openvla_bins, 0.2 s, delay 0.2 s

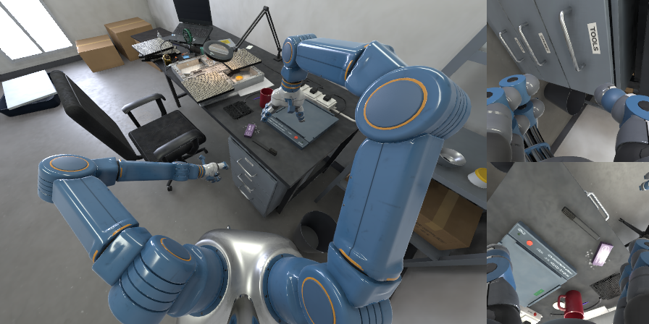R 148 -171 609, 0 56 83, -100 -8 5, 115, tips 0 -72 116, 15 70 117, -15 70 117. L -111 49 819, 66 5 75, 63 -58 -52, 53, tips 0 39 116, 15 -37 118, -15 -37 118. Camera 901, 0 -56 -83

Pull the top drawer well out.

128 128 128 128 128 128 255 128 128 128 128 128 128 128 128 128 140 133 145 133 139 108 120 128 128 128 128 128 128 128 128 128
